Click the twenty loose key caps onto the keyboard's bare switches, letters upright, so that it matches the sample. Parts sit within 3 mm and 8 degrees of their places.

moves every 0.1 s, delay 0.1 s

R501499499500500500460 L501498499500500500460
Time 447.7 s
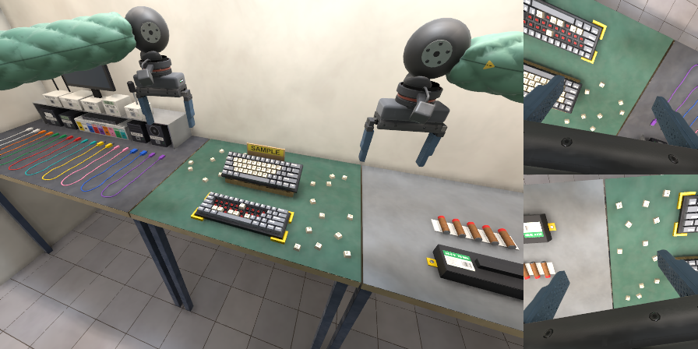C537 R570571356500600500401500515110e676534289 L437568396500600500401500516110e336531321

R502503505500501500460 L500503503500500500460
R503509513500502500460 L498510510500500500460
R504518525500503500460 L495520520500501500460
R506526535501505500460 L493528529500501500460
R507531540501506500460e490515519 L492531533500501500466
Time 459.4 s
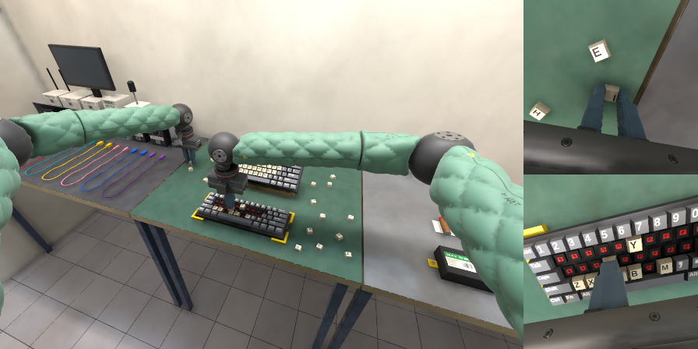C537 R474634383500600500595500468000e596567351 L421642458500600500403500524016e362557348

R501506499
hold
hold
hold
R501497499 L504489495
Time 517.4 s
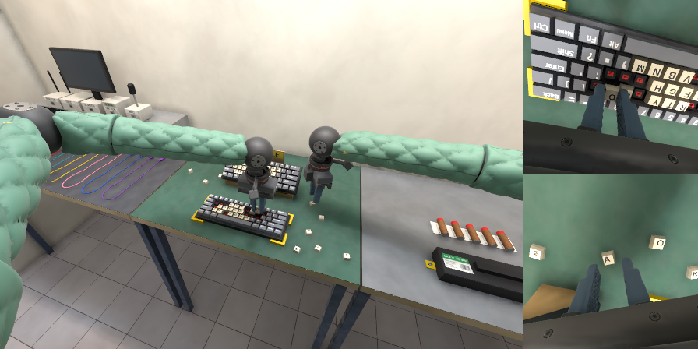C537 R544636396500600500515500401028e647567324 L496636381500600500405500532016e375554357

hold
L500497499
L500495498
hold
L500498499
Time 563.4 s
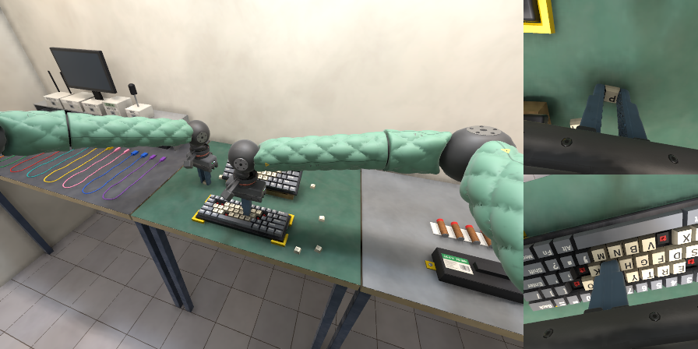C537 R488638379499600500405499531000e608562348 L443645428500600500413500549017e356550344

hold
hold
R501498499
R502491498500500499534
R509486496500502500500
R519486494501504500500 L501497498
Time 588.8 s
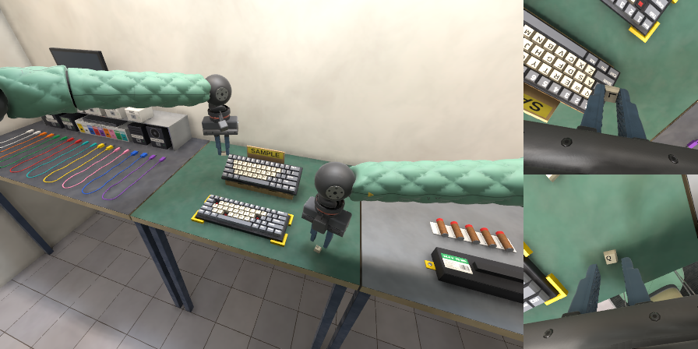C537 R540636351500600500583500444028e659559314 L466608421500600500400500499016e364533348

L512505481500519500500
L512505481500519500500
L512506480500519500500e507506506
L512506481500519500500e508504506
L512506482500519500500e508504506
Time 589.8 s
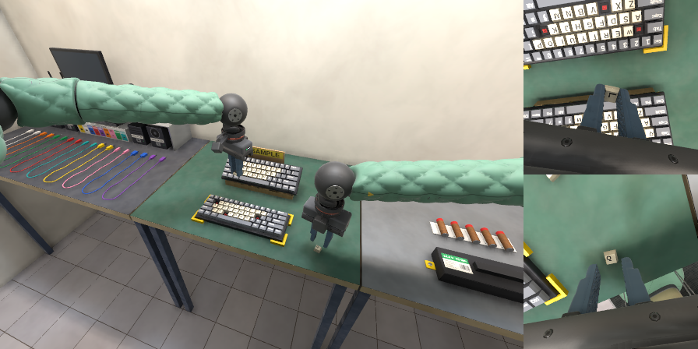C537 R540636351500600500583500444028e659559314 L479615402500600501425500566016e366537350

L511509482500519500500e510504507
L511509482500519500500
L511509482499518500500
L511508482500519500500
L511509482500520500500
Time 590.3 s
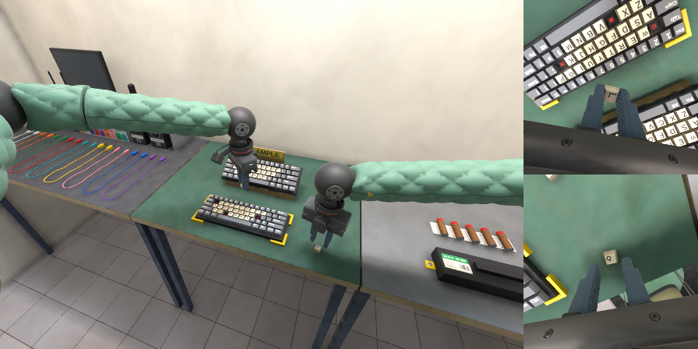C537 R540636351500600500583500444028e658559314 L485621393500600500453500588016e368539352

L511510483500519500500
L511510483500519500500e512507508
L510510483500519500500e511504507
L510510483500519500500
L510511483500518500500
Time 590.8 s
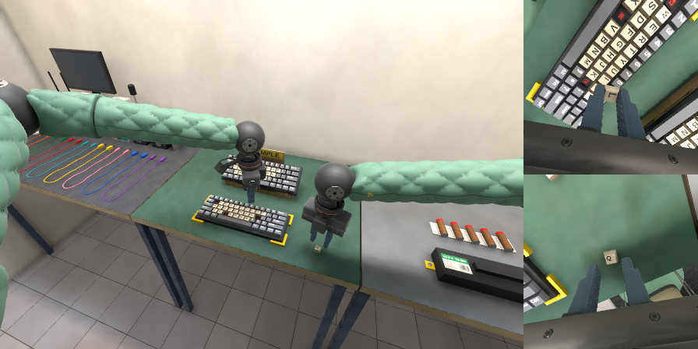C537 R540636351500600500583500444028e658559314 L491627384500600500488500599016e372542355

L510511484500518500500
L508512487500519500500
L506511490500519500500
L504509494500514500500e508505505
L501506497500509500500
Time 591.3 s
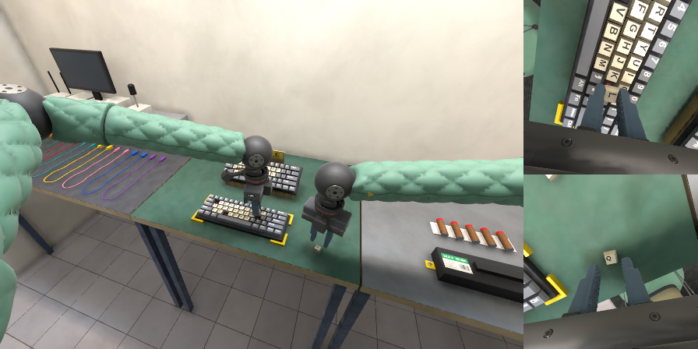C537 R540636351500600500583500444028e658559314 L495634377500600500524500597016e375545357

L500502498500505500500
hold
hold
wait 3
L499499500
hold
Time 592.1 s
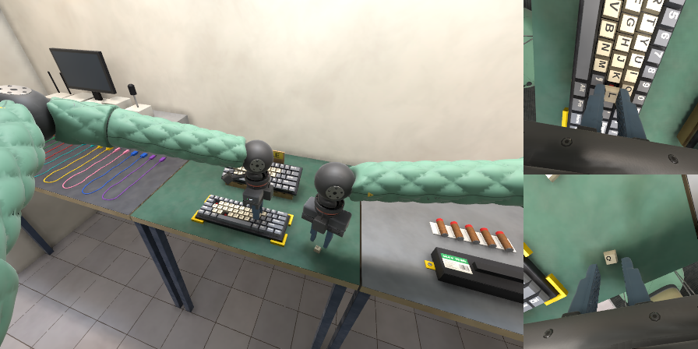C537 R540636351500600500583500444028e658559314 L496636376500600500532500595016e376546358

hold
hold
L500500498
L500501498500499500500
L501502499
L501501499500500500510
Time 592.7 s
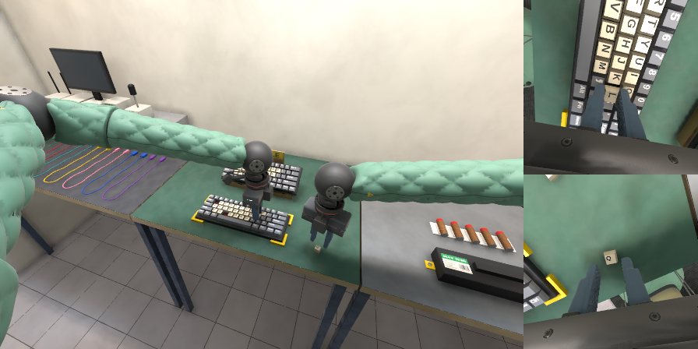C537 R540636351500600500583500444028e658559314 L496637376500600500531500595016e376546358

L500500499500500500503
hold
L500497499
L500495499
hold
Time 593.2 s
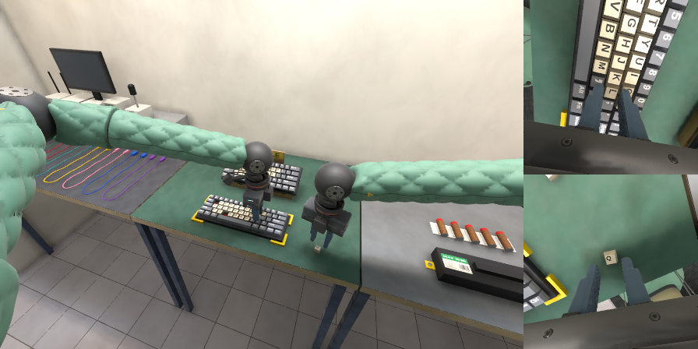C537 R540636351500600500583500444028e658559314 L496637376500600500531500595019e376546358

hold
hold
hold
L500498499
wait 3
R500503499 L500499499501500500481
R499507498
R499511498 L500499499500500500500
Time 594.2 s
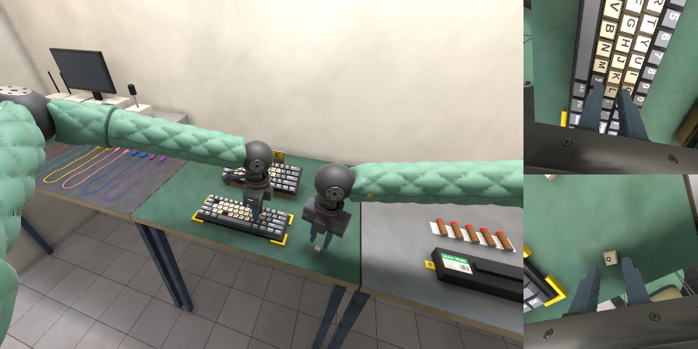C537 R540638351500600500583500444028e658559314 L496636376500600501531500595019e376546358

R500512499
R500513499 L500501499
R500511499 L500503499
R500507499 L500505499
R500503499 L500506499
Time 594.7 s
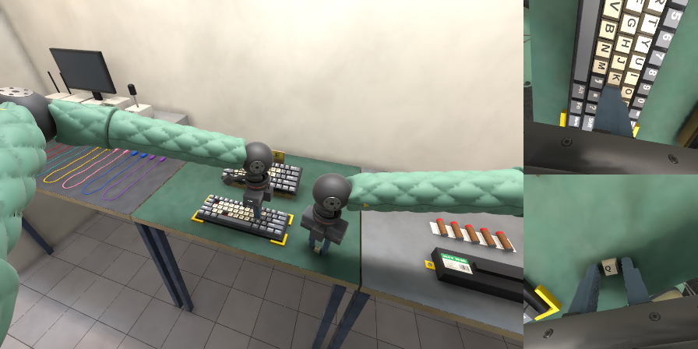C537 R540644351500600500583500444028e658564315 L496637376500600500531500595000e376547358

hold
L500506499
R500499500500500500472
hold
hold
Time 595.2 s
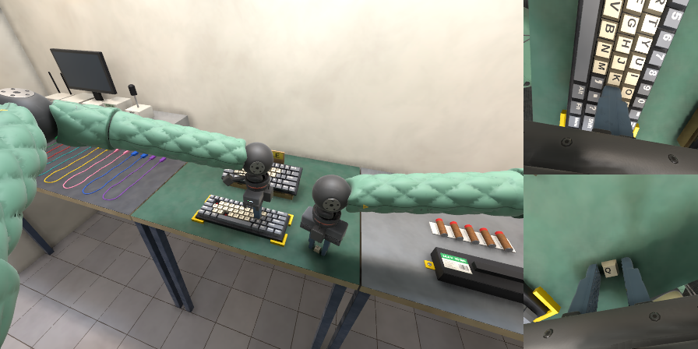C537 R540645351500600500583500444022e658564315 L496638377500600500531500595000e376547358

hold
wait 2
L500498499
R499498499 L498490499500500500528
R496490501500499500500 L492484501
R490480504501498500500e491489510 L483482503e487492492
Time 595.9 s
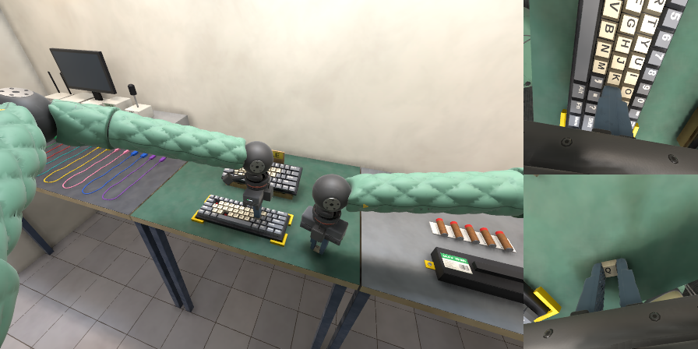C537 R540645351500600500583500444017e658564315 L495636377500600500531500595000e376546358

R477474510501497500500 L470483507e475492485
R464474517500496500500 L459482511e467495479
R457479522500496499500 L454483512e464498476
R455484524500496500500 L454484513e465498475
R455489523500496500500 L455485512e470499476
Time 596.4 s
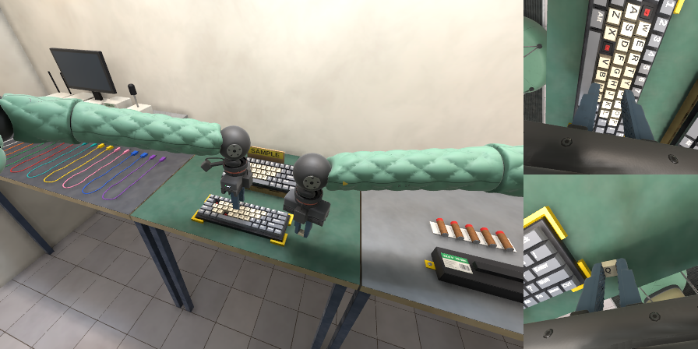C537 R526633358500600500586500449017e645557326 L478627381500600500531500595028e360542347

R456492523500496500500 L456485511e470501475
R455493523501496501500 L456485511e472501475
R455495523501496501500 L456486512e475502476
R455497524501496500500 L455486512e477502476
R456498524501496500500 L455486512e478502476
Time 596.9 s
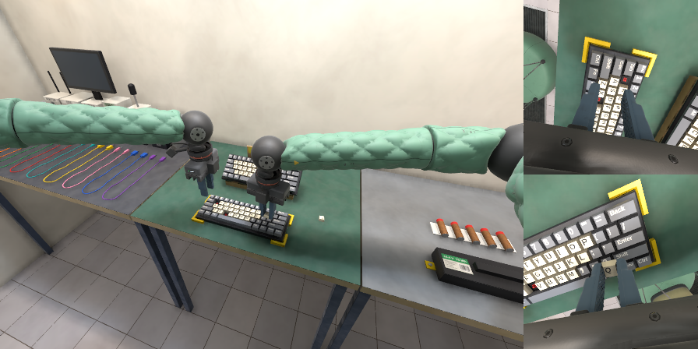C537 R501630371500600500589500455017e622556341 L454620388500600500531500595028e343541331

R456499523501496501500 L456486512
R456501523500496501500 L456487511
R455503524500496500500 L455488512
R456504523501496500500 L455488512e485504480
R461507520501496500500 L455488512e488501482
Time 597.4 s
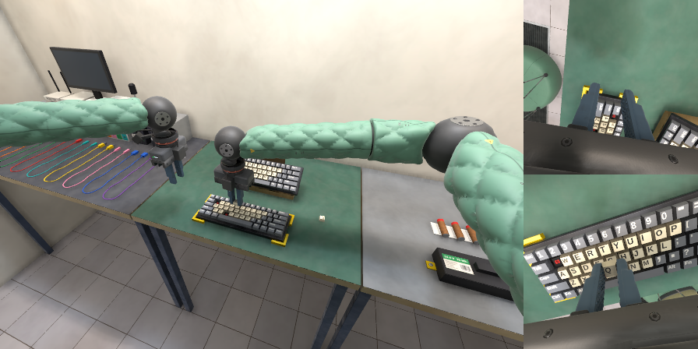C537 R477631385500600499593499462017e597558351 L429614395500600500531500595028e331543316

R468509517501496501500 L456488512e489501483
R480508511501497501500 L461491510
R490506505 L467493509
R497504501500499500500 L477497505
L485500503
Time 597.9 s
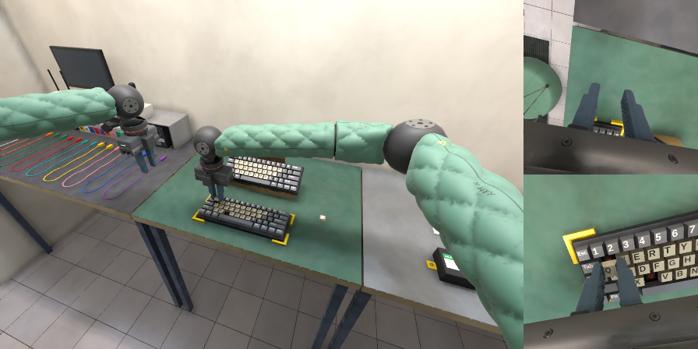C537 R462635393500600500595500468017e582561354 L407609401500600500531500595028e325544305

hold
L499499500
hold
hold
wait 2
L502498498
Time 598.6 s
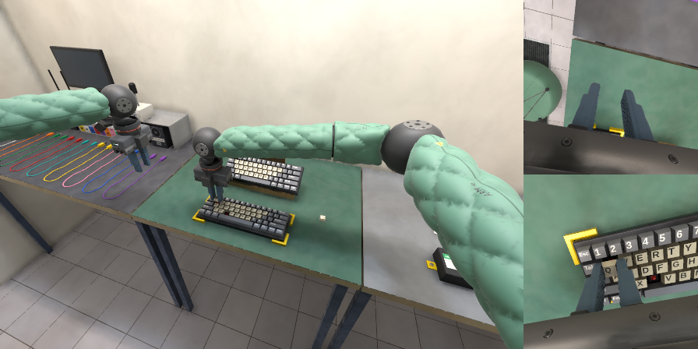C537 R462635393500600500595500468017e581562354 L403610402500600500531500595028e324545303

hold
L502498499
hold
hold
hold
R502500498
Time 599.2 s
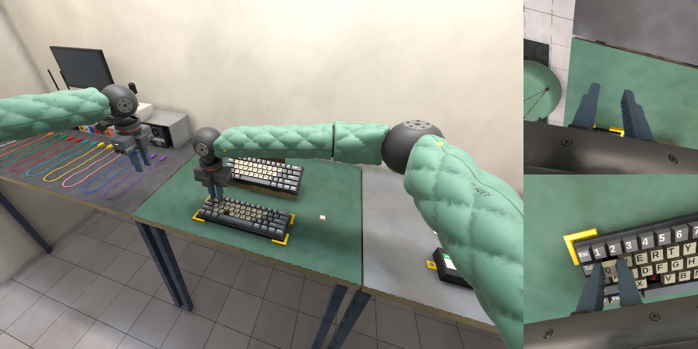C537 R462635393500600500595500468017e581562354 L403609402500600500531500595028e324545303

R502502498
R501502499
R500501499501501500510
R501500499501501500503
R501498499500500500500
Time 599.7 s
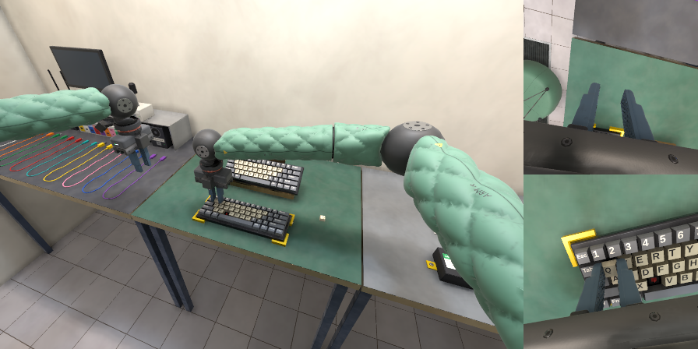C537 R462637393500600500595500468017e581562354 L403610402500600500531500595028e324545303

R501496499
R500495499
hold
R501498499
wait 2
R501498499500500501481
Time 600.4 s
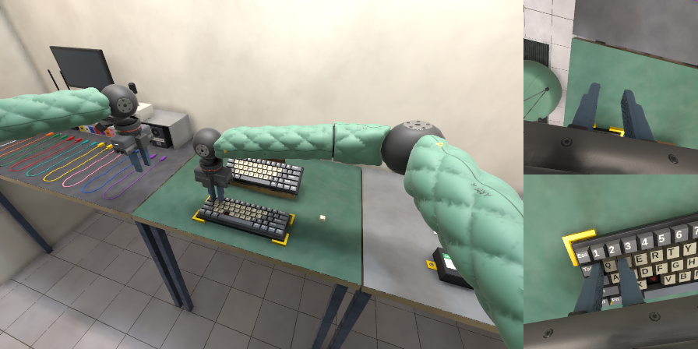C537 R462636393500600500595500468020e581562354 L403609402500600500531500595028e324545303

hold
R501498499500500500500
hold
R500499499
R500501499
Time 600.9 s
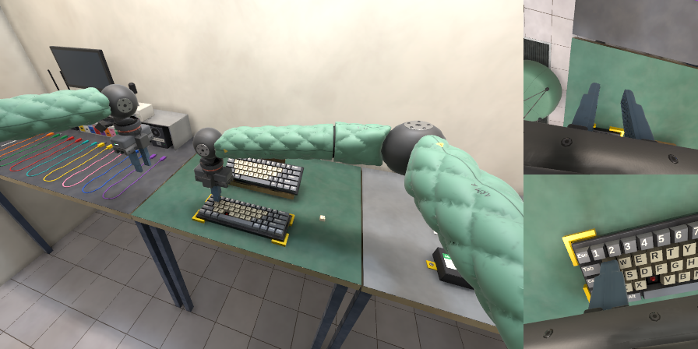C537 R462636393500600500595500468000e581562354 L403609402500600500531500595028e324545303

R500504499
R501505499
R501505499
R501505499 L501498499
hold
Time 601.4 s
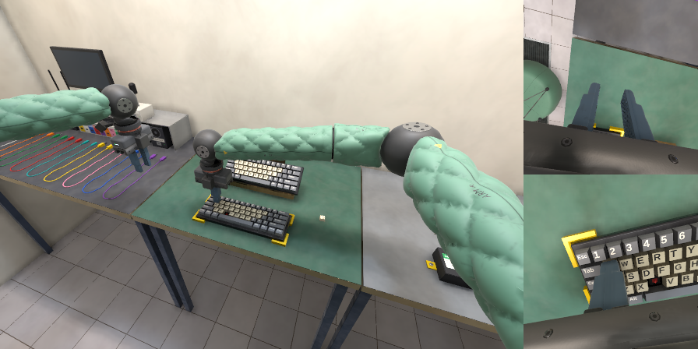C537 R462637393500600500595500468000e581563355 L403609402500600500531500595028e324545304

hold
R501497499
R503490498500500500528
R509485497
R518483496501499500500
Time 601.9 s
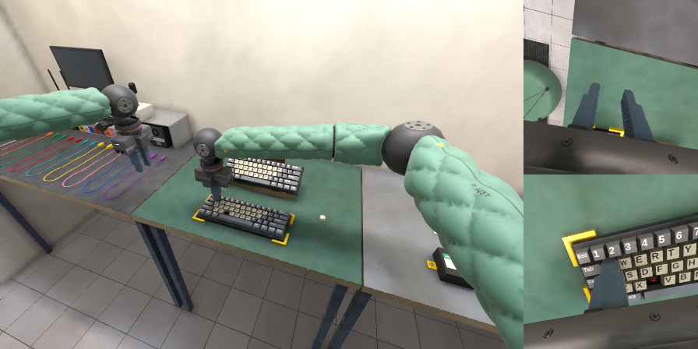C537 R462635393500600500595500468004e582562354 L403610402500600500531500595028e324545303

R532486493500498500500
R544490492500498500500
R548494492500498500500
R550496492500498500500e541497488
R549497492500498500500
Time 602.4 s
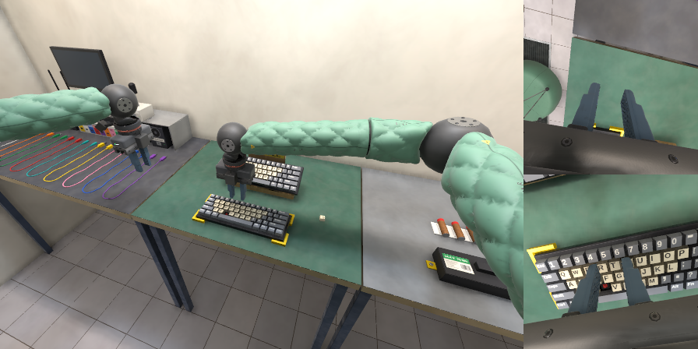C537 R483630390500600501596500471028e599558351 L403609402500600500531500595028e324545303

R548498492499498500500
R549500491499498500500
R549500491500498500500
R549500491500498500500
R549501492500498499500
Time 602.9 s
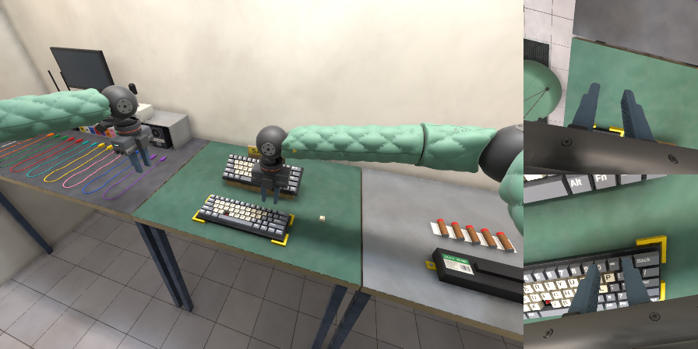C537 R509631386499600500597501475028e624558341 L403610402500600500531500595028e323545303

R548502492500498499500e534501479
R548502492500498500500e533499478
R549503492500498500500
R548504492499498500500
R543504492499498500500
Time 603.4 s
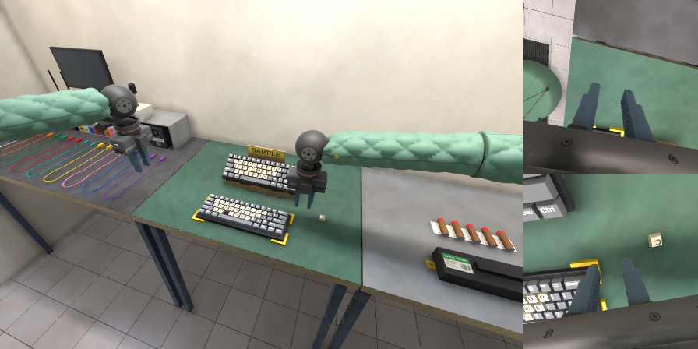C537 R535632383500600501598500479028e645556327 L402609402500600500531500595028e323545303

R537506493500498500500
R524506495
R515505497
hold
R502500499
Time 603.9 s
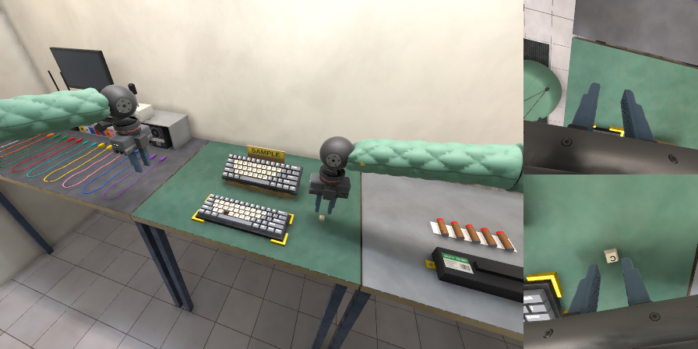C537 R549636380500600500598500481028e656558317 L402609403500600500531500595028e323545303

hold
hold
R500508499
R500516499e495508505
R500518499
R501514500
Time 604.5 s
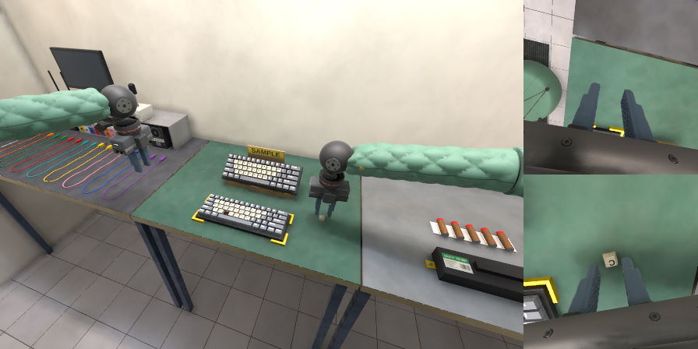C537 R549640380500600500598500481028e656560317 L402609403500600500531500595028e323545304

R501509499
hold
R500500498
R500499499500499500472
hold
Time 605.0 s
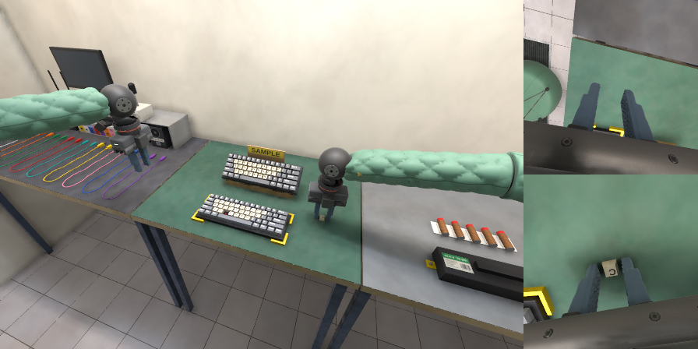C537 R549644380500600500598500481028e656562318 L402609402500600500531500595028e323545303

R501499499
hold
hold
hold
R500496499500497500500
R498491499500492500500
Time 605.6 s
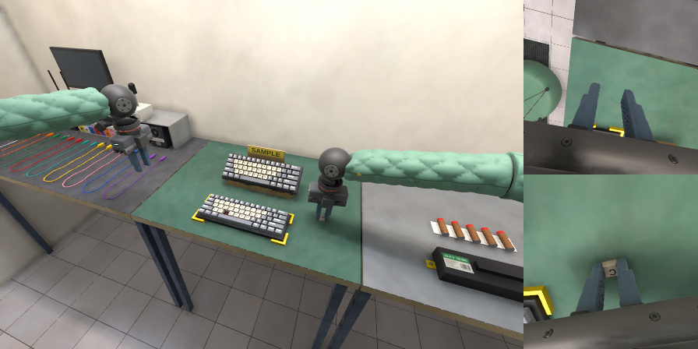C537 R549644381500600500598500482017e656562318 L402609403500600500531500595028e323545304

R493487499500486500500
R489486499500483500500
R486487499500481500500
R484488499500481500500e486495513
R483490499501481500500e486493513
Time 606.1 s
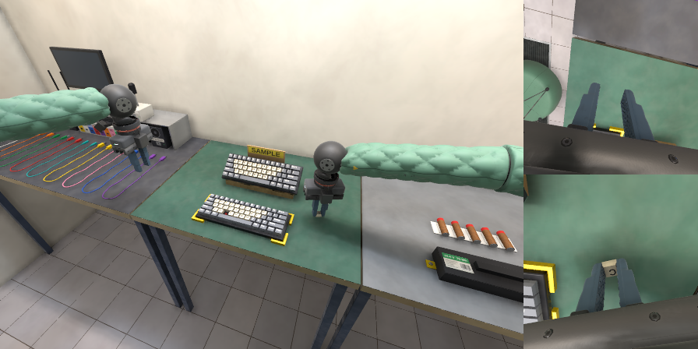C537 R545638380500600500600500508017e653559320 L402609403500600500531500595028e323545303

R483491499501481500500
R483492499500481500500
R482492499500481501500
R482493499500481501500
R482493499500481500500
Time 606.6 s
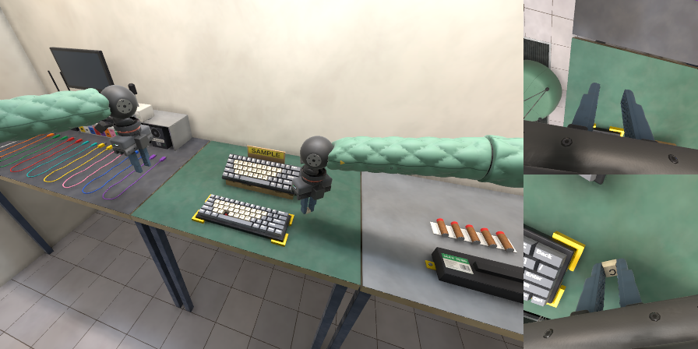C537 R535635380500600500591500542017e647557326 L402610402500600500531500595028e323545303

R482493499500482500500
R482494499500482500500
R482494499500481500500
R482494499500481500500
R482495499500481500500
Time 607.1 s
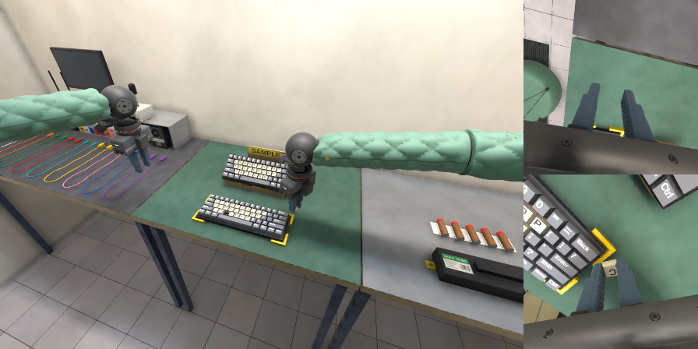C537 R525632380500600500570500571017e640556331 L402610402500600500531500595028e323545303

R483496499500481500500e482498512
R482496499501481500500
R482495499501481501500
R481496498500481501500
R481496499500481500500
